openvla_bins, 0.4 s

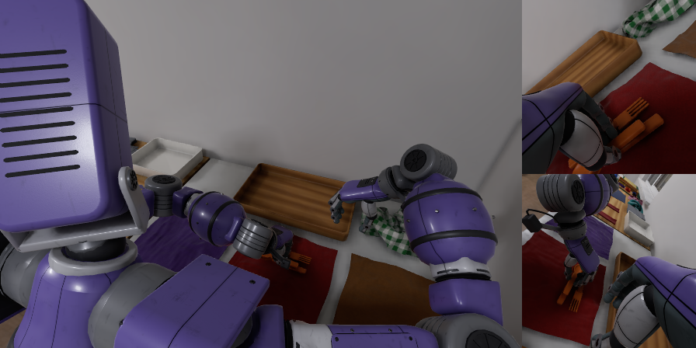R 212 115 649, 3 79 61, -83 -32 46, 45, tips 15 17 124, 21 76 126, 4 77 125, -12 77 122. L 59 236 771, 5 77 63, -53 56 -64, 11, tips 14 -34 125, 21 -60 125, 4 -59 125, -12 -54 121. Base. Camera 1468, -3 -79 -61

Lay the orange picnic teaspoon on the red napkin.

128 128 128 128 128 128 120 128 128 128 128 128 128 128 128 128 128 128 128 128 128 128 128 128 128 39 129 140 131 129 120 130 127 122 130 128 125 129 128 128 128
